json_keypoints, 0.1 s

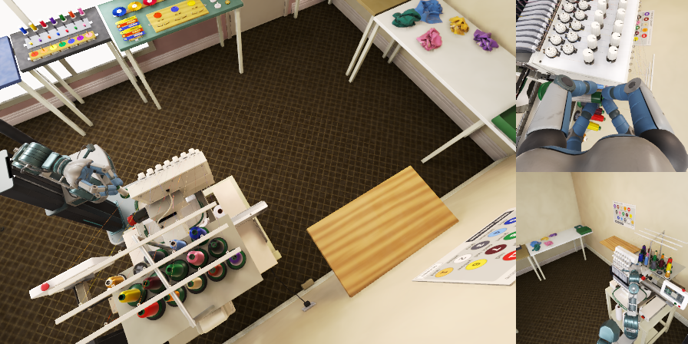R 352 -447 486, 64 -69 -33, -37 -66 66, 18, tips 0 -24 156, 13 0 152, 0 13 152, -24 0 157. Base. Camera 653 -949 1338, 19 33 -93, 87 -49 1
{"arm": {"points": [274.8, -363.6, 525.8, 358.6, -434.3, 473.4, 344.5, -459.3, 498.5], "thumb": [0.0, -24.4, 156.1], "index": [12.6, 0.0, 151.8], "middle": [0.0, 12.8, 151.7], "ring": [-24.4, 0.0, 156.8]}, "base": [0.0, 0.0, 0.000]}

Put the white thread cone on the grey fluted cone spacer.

{"arm": {"points": [263.0, -413.0, 527.5, 332.8, -500.4, 482.5, 321.6, -514.2, 498.1], "thumb": [1.0, -17.1, 153.2], "index": [11.3, 0.0, 150.9], "middle": [0.0, 12.2, 151.5], "ring": [-13.1, -5.0, 151.9]}}
